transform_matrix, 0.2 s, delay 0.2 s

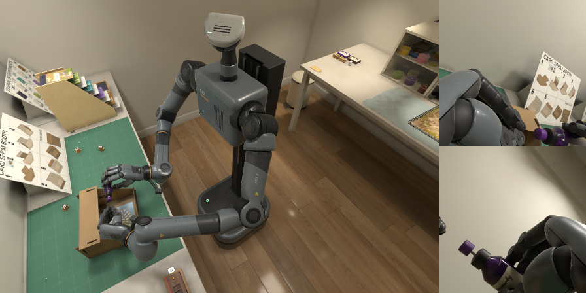R 606 -46 992, 93 -23 -30, 29 -7 95, 27, tips 16 24 124, 25 67 125, 6 67 124, -14 66 121. L 636 62 987, -23 -94 -26, -97 24 -1, 0, tips 16 -41 123, 24 -52 125, 6 -50 124, -13 -51 121. Base. Camera 518 627 1786, -36 -55 -75, -82 57 -2
right matrix: 0.240 0.293 0.926 0.606 0.971 -0.068 -0.230 -0.046 -0.004 0.954 -0.300 0.992; gripper: 0.027; thumb: 0.016 0.024 0.124; index: 0.025 0.067 0.125; middle: 0.006 0.067 0.124; ring: -0.014 0.066 0.121
left matrix: -0.067 -0.972 -0.225 0.636 -0.249 0.235 -0.940 0.062 0.966 -0.007 -0.258 0.987; gripper: 0.000; thumb: 0.016 -0.041 0.123; index: 0.024 -0.052 0.125; middle: 0.006 -0.050 0.124; ring: -0.013 -0.051 0.121
base: 0.000 0.000 0.000

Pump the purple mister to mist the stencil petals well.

right matrix: 0.240 0.292 0.926 0.603 0.971 -0.068 -0.230 -0.051 -0.004 0.954 -0.300 0.989; gripper: 0.012; thumb: 0.019 0.058 0.112; index: 0.023 0.049 0.119; middle: 0.006 0.056 0.121; ring: -0.014 0.061 0.119
left matrix: -0.068 -0.972 -0.225 0.628 -0.249 0.235 -0.939 0.026 0.966 -0.008 -0.258 0.989; thumb: 0.016 -0.044 0.122; index: 0.024 -0.049 0.124; ring: -0.014 -0.052 0.121
